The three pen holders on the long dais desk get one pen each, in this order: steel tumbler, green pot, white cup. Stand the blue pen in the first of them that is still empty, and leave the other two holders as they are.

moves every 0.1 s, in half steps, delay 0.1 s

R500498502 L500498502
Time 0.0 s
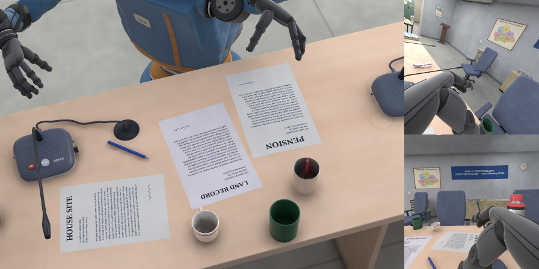C554 R373846552568567470496463407096t517487622i529606624m506607625r482607621e331875646 L531803531482551416402497519096t517513622i529394624m506393625r482393621e577807613

Lm500502500
Lm500519499r501511502
L502496504m500544486r504542495
Li500501500m500555464r505563468
Lm500542457r504552450
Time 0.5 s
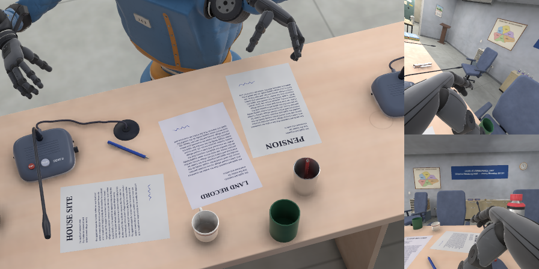C554 R373846552568567470496463407096t517487622i529606624m506607625r482607621e331875646 L531803531482551416402497519086t517513622i529394624m506426618r485422621e577807613

Lm500519469r501525456
Lr500505478
Lm500502494r500501493
Li500501501m500500495r500499495
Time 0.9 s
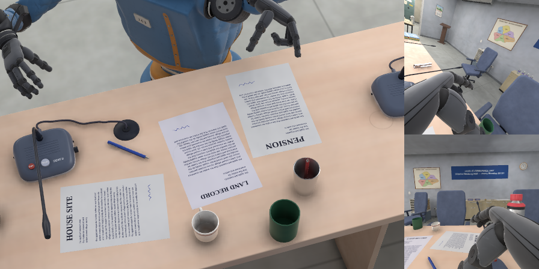C554 R373846552568567470496463407096t517487622i529606624m506607625r482607621e331875646 L531803531482551416402497519071t517513622i529395624m506456579r487461571e577807613

L492504499502506498500t500494502i499511502e496494500
L482514494506514499500t500489502i498517500e495490510
L475520490510518497500t500488501e496492500
L469524487513522495500t500489499i499510492e500502482
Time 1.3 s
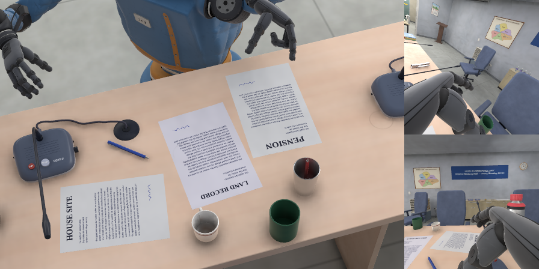C554 R373846552568567470496463407096t517487622i529606624m506607625r482607621e331875646 L529806530477554419403497526056t517505624i528409625m506456575r487460567e577806614

L462532482513526495500t500490494i499510486
L458538482515530493500t500488487i499510486
L453542483515530491500t500488485i499510491
L449544483515530491500t500490489i499510497e499518446
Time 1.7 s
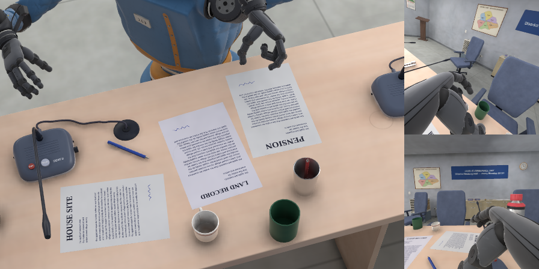C554 R373846552568567470496463407096t517487622i529606624m506607625r482607621e331875646 L519814526464564432411498545034t517490615i527423610m506456575r487460567e577808607

L447546485515532491500t500490495i499505500
L445550483515532491500t500490499i499505500
L443550484513532491500t500496500i500504500
R500496504 L441552486511532489500t500499500
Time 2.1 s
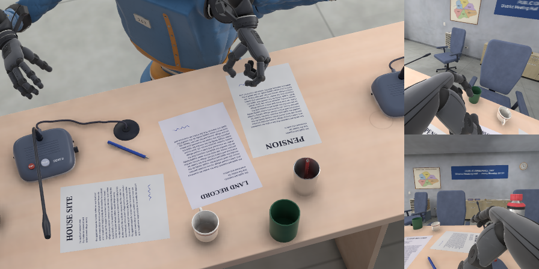C554 R373846552568567470496463407096t517487622i529606624m506607625r482607621e331875646 L507826522455574450424497565018t517477608i526431609m506456575r487460567e576811597

L439556488511532489500t500499500
L439558488511532489500t500498500
L437560490509532491500t500500499i500501500
L435562490509532491500t501496498i500504498m500500498r500500498
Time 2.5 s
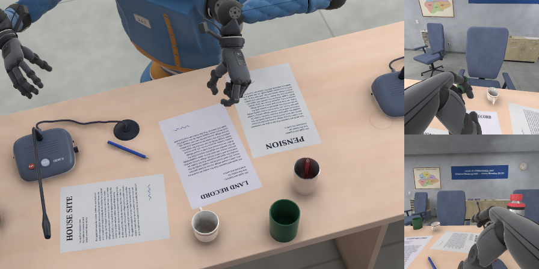C554 R373846552568567470496463407096t517487622i529606624m506607625r482607621e331875646 L491842519452583471444497583015t517476608i526434609m506456575r487460567e571810587

L435564492507534491500t500498500i500499500m500501500r500500499
L432564493507534491500t500497500i500502499m500500499
L432566495507534491500t499500501i500498501m500500501r500500501
L430566495505534490500
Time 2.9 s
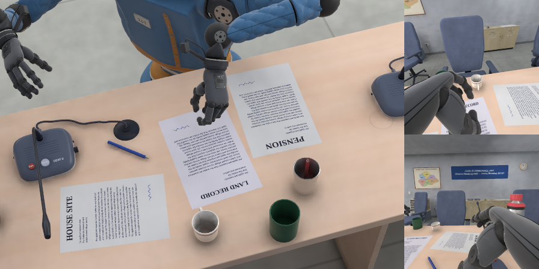C554 R373845552568567470496463407096t517487622i529606624m506607625r482607621e331875646 L478855518453587487464495593011t517473607i526435608m506456574r487460566e562805578

L430568497503534492500t500501500i500498501
L430570499503534494500
L430568501502534496500
L432566501502534496500
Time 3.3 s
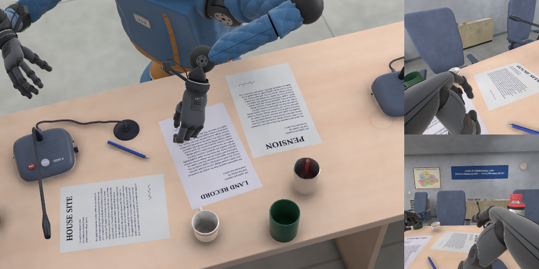C554 R373846552568567470496463407096t517487622i529606624m506607625r482607621e331875646 L462872518458591502489493599013t517474607i526434609m506456575r487460567e549802566

L439562504502532496500
L445556505502528498500
L453544505500522500500
L463536506500518502500
